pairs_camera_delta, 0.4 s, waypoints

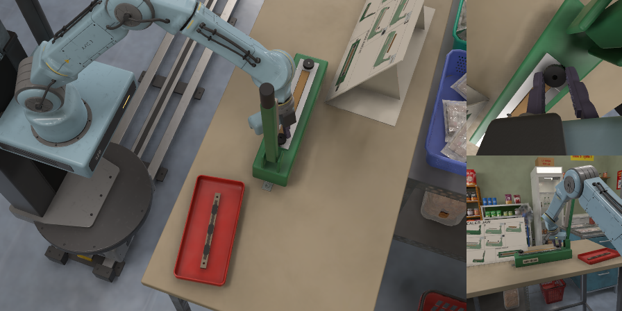R 124 -52 1413, 19 69 69, -87 45 -21, 27. Base. Camera 1329, -3 -46 -89

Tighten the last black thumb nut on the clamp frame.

position x=+2 y=+11 z=-5 rotation rx=+1.6 ry=+24.2 rz=+46.3 grip=-6 | base forward=+0 left=+0 turn_left=+0.0
